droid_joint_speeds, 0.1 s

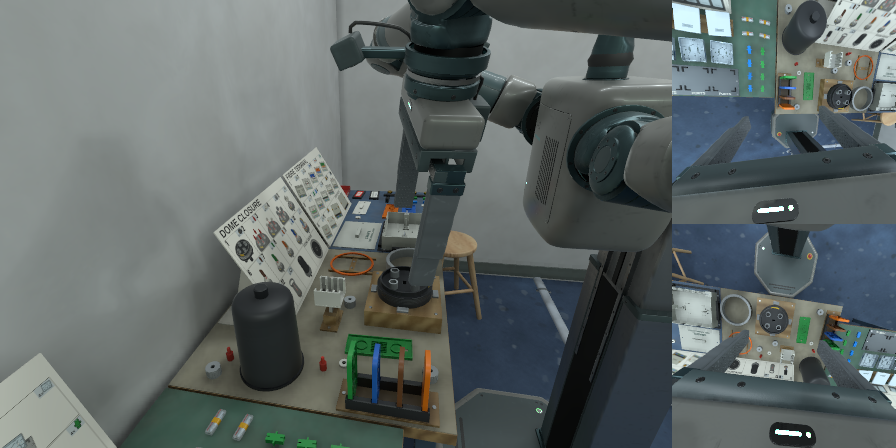R joints 111 9 -73 118 -62 97 -66, 360 42 420, 0 0 -100, 0 100 0, 128. L joints 9 107 17 128 -55 86 -126, 377 395 413, 11 -22 -97, 19 -95 24, 128. Torso joints 742. Base. Camera 373 785 601, 22 -88 -41, -97 -22 -4

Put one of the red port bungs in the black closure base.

[0.00, 0.00, 0.00, 0.00, 0.00, 0.00, 0.00, 0.00, 0.33, -0.41, -0.28, -0.13, -0.07, -0.10, 0.21, 0.00, -0.001, 0.000, 0.000, 0.00]
